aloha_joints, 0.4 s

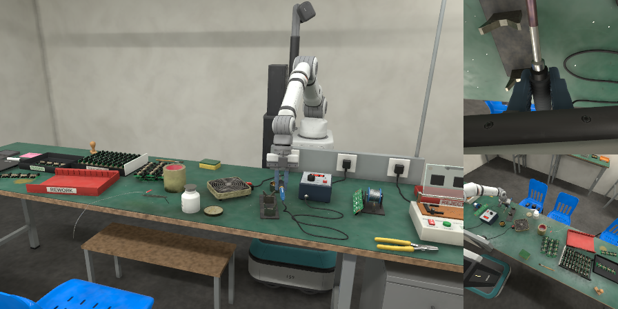R joints 99 52 74 5 42 -21, -36 -701 97, 2 -22 -98, 99 16 -1, 19. Torso joints 466. Base. Camera 67 -1831 569, -24 93 -30, 97 25 0
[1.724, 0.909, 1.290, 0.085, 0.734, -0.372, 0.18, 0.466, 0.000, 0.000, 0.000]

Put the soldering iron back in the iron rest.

[1.780, 1.000, 1.249, 0.109, 0.686, -0.486, 0.00, 0.466, 0.000, 0.000, 0.000]
